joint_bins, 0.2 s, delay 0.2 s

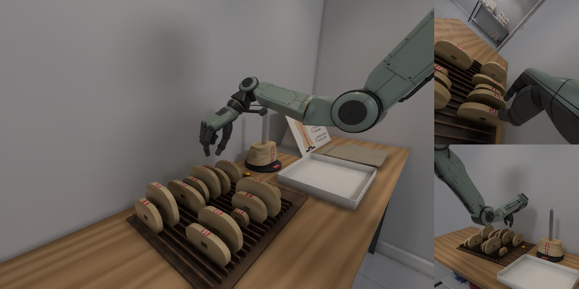R joints 12 28 76 45 -87 -80, 697 23 168, 19 10 -98, 34 92 16, 11, tips 20 34 149, 21 77 150, 8 52 90, -13 48 80. Torso joints 741. Camera 285 552 416, 57 -76 -31, -81 -59 -2

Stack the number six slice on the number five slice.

115 141 110 115 122 129 26 128 128 128 128 128 128 128 128 128 128 128 128 128
